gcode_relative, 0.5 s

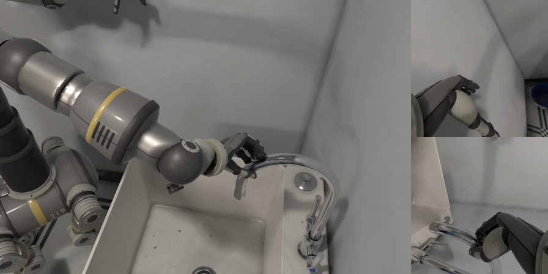R 445 -780 1164, 57 -47 -67, 66 75 3, 14, tips 13 23 105, 18 49 106, 3 50 105, -10 51 103, -24 49 93. L 530 -82 1189, 0 0 -100, -100 0 0, 81, tips 13 10 103, 18 -89 104, 3 -89 105, -11 -90 102, -24 -88 86. Camera 112 -1095 1733, 39 56 -73, 82 -57 0

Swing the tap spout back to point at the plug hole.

T1 G91 G1 X-2.4 Y1.8 Z2.7 A0.0 B0.0 C0.0 S17.2
T1 M100 (thumb) -1.2 -21.0 5.4
T1 M100 (index) 1.1 10.7 3.9
T1 M100 (middle) -0.2 4.3 1.3
T1 M100 (ring) 0.3 4.6 0.5
T1 M100 (little) -1.2 6.0 1.3
T2 G91 G1 X0.0 Y0.1 Z0.0
